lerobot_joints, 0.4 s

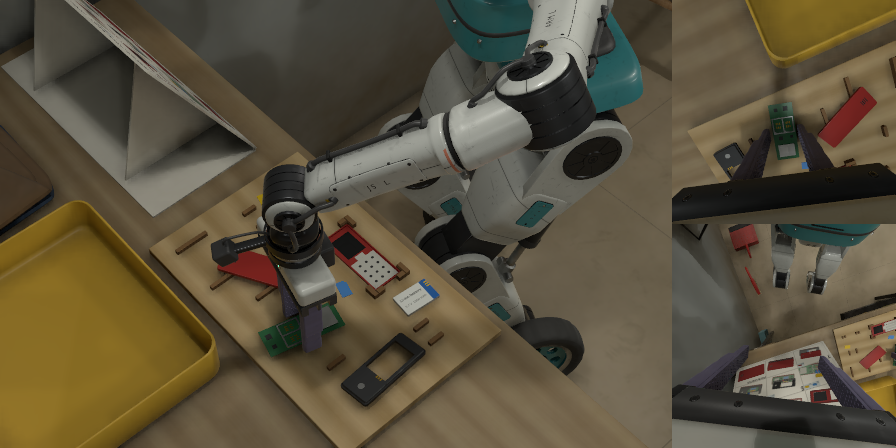R joints 112 19 -78 84 -70 110 -109, 436 -64 1094, 0 0 -100, 0 100 0, 128. L joints -56 119 30 88 109 -62 -153, 459 457 814, 0 0 -100, 21 -98 0, 50. Torso joints 306. Camera 574 1240 2041, -13 -60 -79, -97 24 -3
{"right_j1.pos": 111.6, "right_j2.pos": 18.9, "right_j3.pos": -78.2, "right_j4.pos": 84.4, "right_j5.pos": -70.3, "right_j6.pos": 109.8, "right_j7.pos": -108.9, "right_grip.pos": 100, "left_j1.pos": -56.1, "left_j2.pos": 119.4, "left_j3.pos": 30.4, "left_j4.pos": 88.4, "left_j5.pos": 108.8, "left_j6.pos": -62.4, "left_j7.pos": -153.2, "left_grip.pos": 39, "t1.pos": 305.6}

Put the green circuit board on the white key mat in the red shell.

{"right_j1.pos": 111.6, "right_j2.pos": 18.9, "right_j3.pos": -78.2, "right_j4.pos": 84.4, "right_j5.pos": -70.3, "right_j6.pos": 109.8, "right_j7.pos": -108.9, "right_grip.pos": 100, "left_j1.pos": -56.4, "left_j2.pos": 119.6, "left_j3.pos": 30.4, "left_j4.pos": 88.2, "left_j5.pos": 108.8, "left_j6.pos": -62.1, "left_j7.pos": -152.7, "left_grip.pos": 30, "t1.pos": 305.6}
